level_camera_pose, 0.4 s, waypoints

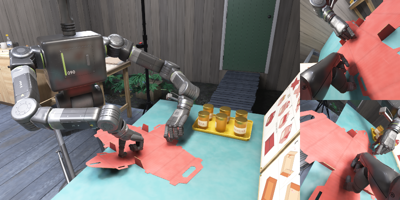R -108 554 735, -7 99 -8, 68 11 73, 18, tips 17 24 106, 17 70 107, 6 44 75, -10 40 66, -21 39 60. L 80 547 807, 5 98 -19, 69 10 72, 18, tips 17 -24 106, 17 -70 107, 6 -43 74, -10 -40 66, -21 -39 60. Base. Camera 554, -2 40 92, 100 5 0
R473639434493599492568511573018t500500500i500500500m500500500r500500500l500500500 L520637452505598481569510572018t500500500i500500500m500500500r500500500l500500500 B500500500

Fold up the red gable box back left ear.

R473641434491599490568513572026t500501500i497515506r500500499 L520640452505598481569511572018r500500499
